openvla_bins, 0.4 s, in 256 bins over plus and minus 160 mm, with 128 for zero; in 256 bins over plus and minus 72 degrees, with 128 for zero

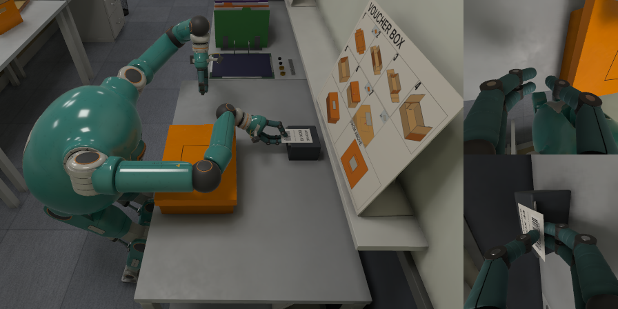R 189 -69 1169, 89 32 32, -45 62 64, 3, tips 0 -10 146, 12 10 147, -12 10 147. L -114 -256 1231, 1 87 49, 0 49 -87, 12, tips 0 15 145, 12 -14 146, -12 -14 146. Base. Camera 871, -1 -70 -72

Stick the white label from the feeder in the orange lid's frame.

126 126 126 128 127 128 0 128 133 126 128 125 127 128 125 127 128 128 128 128 128 128 25 128 128 128 128 128 128 128 128 128 128 128 128
